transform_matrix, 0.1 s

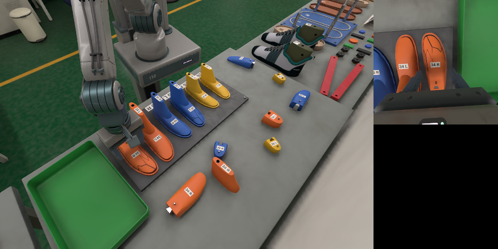R 495 -311 57, -1 0 -100, 17 -99 0, 71. Base. Camera 830 -324 563, -49 33 -81, 57 82 -1
matrix: 0.985 0.171 -0.006 0.495 0.171 -0.985 -0.001 -0.311 -0.007 0.000 -1.000 0.057; gripper: 0.071
base: 0.000 0.000 0.000

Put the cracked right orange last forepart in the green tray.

matrix: 0.985 0.171 -0.007 0.495 0.171 -0.985 -0.001 -0.311 -0.007 0.000 -1.000 0.051
